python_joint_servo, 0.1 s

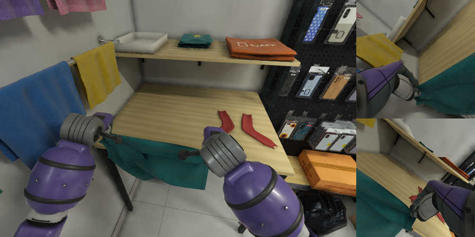R joints 53 14 -45 115 -6 -91 46, 522 -22 952, 26 0 -97, 97 0 26, 0, tips 14 36 125, 22 50 125, 4 49 126, -13 47 121. L joints 35 22 3 116 -1 -81 9, 531 354 952, 19 30 -93, -95 -20 -26, 0, tips 17 -41 124, 20 -57 124, 6 -51 127, -12 -49 122. Torso joints 461. Base. Head 10 38. Camera 158 15 1361, 78 14 -61, 17 -98 0
right.servo_j([0.927, 0.241, -0.784, 2.014, -0.100, -1.584, 0.805])
right.gripper.move(0.000)
right.move_thumb(0.014, 0.036, 0.125)
right.move_index(0.022, 0.050, 0.125)
right.move_middle(0.004, 0.049, 0.126)
right.move_ring(-0.013, 0.047, 0.121)
left.servo_j([0.618, 0.391, 0.059, 2.024, -0.014, -1.412, 0.165])
left.gripper.move(0.000)
left.move_thumb(0.017, -0.041, 0.124)
left.move_index(0.020, -0.057, 0.124)
left.move_middle(0.006, -0.051, 0.127)
left.move_ring(-0.012, -0.049, 0.122)
torso.move(0.461)
base.move(0.000, 0.000, 0.000)
head.move(0.175, 0.662)

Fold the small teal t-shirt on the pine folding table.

right.servo_j([0.914, 0.233, -0.803, 1.927, -0.071, -1.547, 0.824])
right.move_thumb(0.019, 0.069, 0.110)
right.move_index(0.018, 0.029, 0.115)
right.move_middle(0.005, 0.040, 0.121)
left.servo_j([0.617, 0.384, 0.043, 1.927, -0.026, -1.386, 0.166])
left.move_thumb(0.019, -0.071, 0.109)
left.move_index(0.020, -0.043, 0.119)
left.move_middle(0.005, -0.038, 0.120)
left.move_ring(-0.012, -0.048, 0.122)
torso.move(0.462)
